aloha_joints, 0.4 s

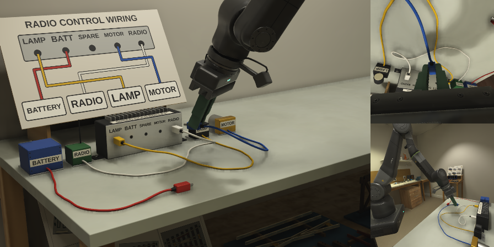R joints 3 38 108 -33 11 45, 566 -104 89, 42 -13 -90, 29 96 0, 13. Torso joints 446. Camera 391 922 355, 18 -95 -25, -98 -18 -2
[0.052, 0.662, 1.882, -0.584, 0.192, 0.791, 0.12, 0.446]

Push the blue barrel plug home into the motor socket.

[0.083, 0.819, 1.687, -0.813, 0.371, 1.371, 0.00, 0.446]
